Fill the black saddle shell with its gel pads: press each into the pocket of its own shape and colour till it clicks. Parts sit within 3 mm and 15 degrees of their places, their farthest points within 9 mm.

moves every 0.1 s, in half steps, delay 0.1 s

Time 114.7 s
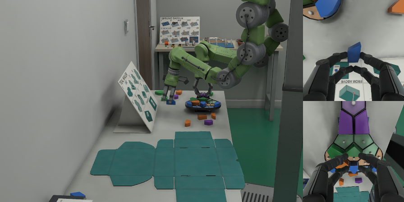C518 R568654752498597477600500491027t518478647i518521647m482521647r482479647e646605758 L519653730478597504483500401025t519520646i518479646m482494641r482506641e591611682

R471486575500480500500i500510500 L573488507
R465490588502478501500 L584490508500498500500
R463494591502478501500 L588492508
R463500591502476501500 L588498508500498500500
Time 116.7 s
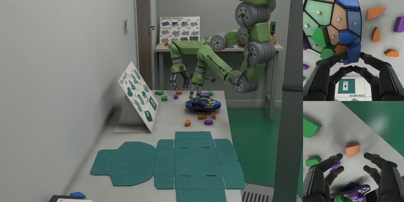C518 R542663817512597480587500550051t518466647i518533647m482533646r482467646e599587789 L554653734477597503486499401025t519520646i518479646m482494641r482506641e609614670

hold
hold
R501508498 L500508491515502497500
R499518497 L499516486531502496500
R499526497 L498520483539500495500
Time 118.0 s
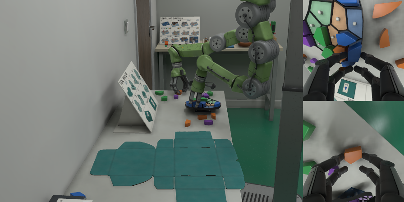C518 R542670817512597480587500550038t518472646i518527646m482520644r482480644e597589790 L554658732481594529486527405030t519524647i518478646m482491642r482509642e618616659

R501498498i500478494m500492498r500508498 L503478508470500505500t500497500i500502500m500493505r500506505
R503494499m500497500r500503500 L502478513462500507500t500495500m500495505r500505505
R503486499 L503488511463498505500t500495500m500497504r500503504
R501470498500508500500 L502494505477488501500t500495500i500504500m500502501r500497501
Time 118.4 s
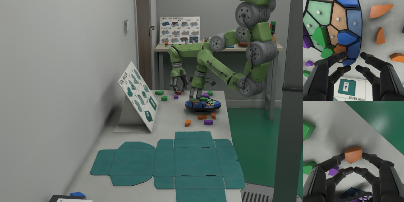C518 R542670817512597480587500550037t518474646i518527647m482507641r482493641e597589790 L554655733478597513485510402029t519522647i518478646m482485645r482514646e612615665

R499456497500516500500 L503498499491476500500t500495500i500504500m500504500r500495500
R497446496500528500500 L503500495500470500500t500495500i500504500m500505500r500495500
R498444495500536500500 L502500492500466500500t500495500i500504500m500505500r500495500
R497452496500540500500 L502500492500464500500t500495500i500504500m500505500r500495500
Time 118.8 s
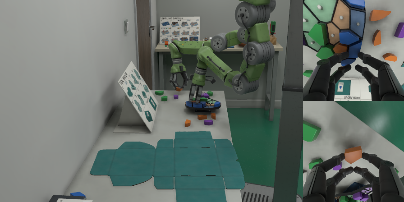C518 R541662817509597479592500540037t518473646i518527647m482508641r482492641e600588789 L554655733477597500499500400018t519516647i518482646m482488647r482511647e609614670

R497464496500540500500 L503500495500464500500t500495500i500504500m500505500r500495500
R496476498500540500500 L503500495500464500500t500495500i500504500m500505500r500496500
R496482498500540500500 L501500494500464500500t500495500i500504500r500497500
R496490498500540500500 L503500495500468500500t500495500i500504500
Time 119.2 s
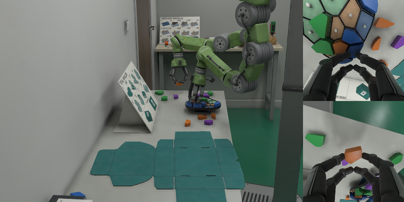C518 R540654817502597478599500512037t518473646i518527647m482508641r482492641e603589788 L555655732478597494525500403008t519510647i518486646m482493647r482507647e608614672

R496496498500540500500 L503502495500472500500t500495500i500504500
R496498498500540500500 L503508495500484500500t500497500i500504500
R496498498500538500500 L502516496502494501500i500505500
R498500499500538500500 L503522495i500505500
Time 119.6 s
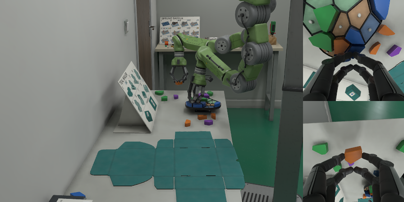C518 R539653817496597478598500482037t518473646i518527647m482508641r482492641e605592787 L555656731479597490544500410000t519505647i518490647m482493647r482507648e607614674

R497500501500540500500 L502532492t500498499i500503499m500505498r500494498
R495498502500540500500 L501538489t500492497i500510495m500513494r500487494
R495500502500540500500 L501542489t500487494i500517492m500520490r500480490
R494502503500540500500 Lt500486494i500519491m500522488r500478488
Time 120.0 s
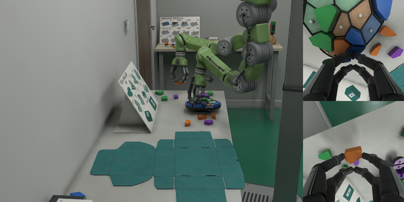C518 R538652817490597480590500455037t518473646i518527647m482508641r482492641e607594786 L555657731479597492544502410000t518505646i518492646m482494647r482506647e607615673

R494502503500538500500 L499534493m500521489r500479489
R494502503500524500500 L500510496t501492497i500513495m500515492r500485492
R495502502 L500486500t501501500i500504499m500503497r500497497
L499482502t501508501i500497501m500495499r500505499
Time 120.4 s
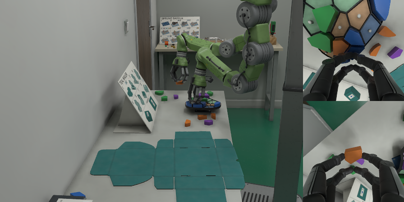C518 R537653817485597483576501435037t518473646i518527647m482508641r482492641e610597784 L555657731480598492544501410000t518503645i518492645m482494647r482505647e607615673

Lt500507501m500495500r500506500
hold
Li500498501
Lr500501500
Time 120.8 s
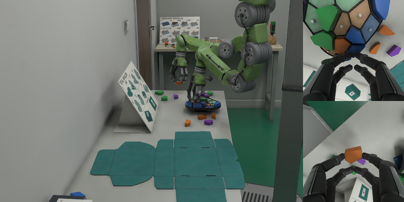C518 R537653818485597483575500434037t518473646i518527647m482508641r482492641e610597784 L555655731479597490544500410004t518510646i518490646m482490646r482510647e607614674

Lm500499500
L498500499
L499500497
hold
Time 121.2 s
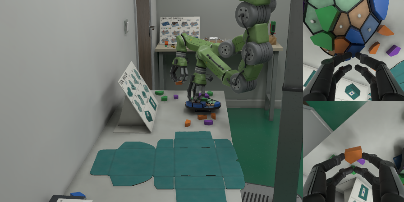C518 R537653818485597483576500434037t518473646i518527647m482508641r482492641e610597784 L555655731479597490544500410006t518511646i518489647m482489647r482511647e607614674

hold
hold
R512496477 L497494492499502502500t500506500i500494500m500494500r500506500
R523494453 L494488481497504505500t500512500i500489500m500489500r500511500
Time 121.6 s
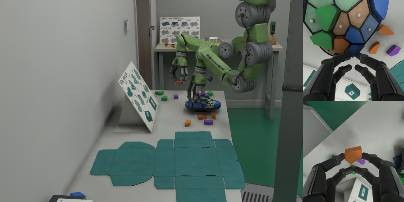C518 R537653818485597483576500435037t518473646i518527647m482508641r482492641e610597784 L555655731479597490544501410006t518511646i518489647m482489647r482511647e607614674

R535494426 L487486464496506507500t500516500i500484500m500484500r500516500
R541492409 L482486448496508507500t500517500i500482500m500482500r500518500
R548492401498502499500 L477490436496508507500t500513500i500485500m500485500r500515500
R548492401 L474498430496508507500m500491500
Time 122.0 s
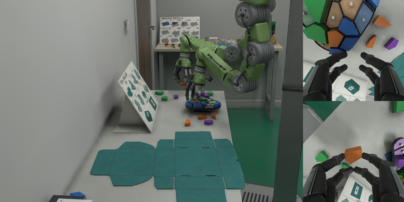C518 R543652805485597484576501434037t518473646i518527647m482508641r482492641e618602775 L552652725475596489540500408037t518527647i518474647m482474647r482526647e609614670

R546494404 L471506426496508507500
R544498403 L471514426498506508500
R545498402 L472522429497506510500
R547498403 L475528432497508510500
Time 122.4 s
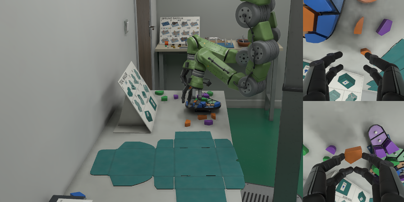C518 R553651784485597484575501434037t518473646i518527647m482508641r482492641e631606765 L546653709470595489535500406054t518535647i518465647m482465647r482535647e615615662

R547498403 L479532441495508509500
R547500403 L486534454496506507500
R547502403 L491530470498506508500
R547504403e558500492 L495522484498506508500
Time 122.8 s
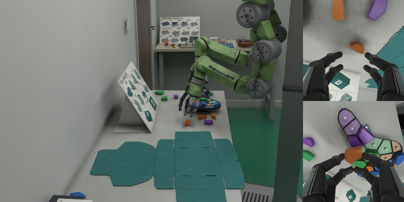C518 R562650764485597484575501434037t518473646i518527647m482508641r482492641e645608758 L541659697464593489530500405054t518535647i518465647m482465647r482535647e622615657

R546506404e554496501 L499512493
R544508408
R537510422
R528512442
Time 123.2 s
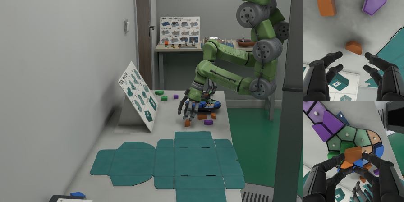C518 R572651744485598484575501434037t518473646i518527647m482508641r482492641e656608758 L540663695461591489527500404054t518535647i518465647m482465647r482535647e625615656

R517510468498502499500
hold
hold
hold
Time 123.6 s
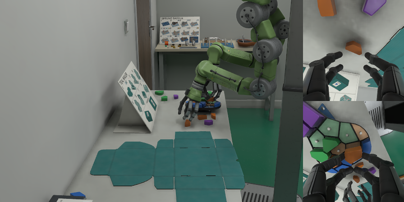C518 R575653736485597484574500433037t518473646i518527647m482508641r482492641e659608760 L540663695461591489527500404054t518535647i518465647m482465647r482535647e625615655

hold
hold
R500506504487498495500 L500508500
R498514508474498493500 L502520501500502500500
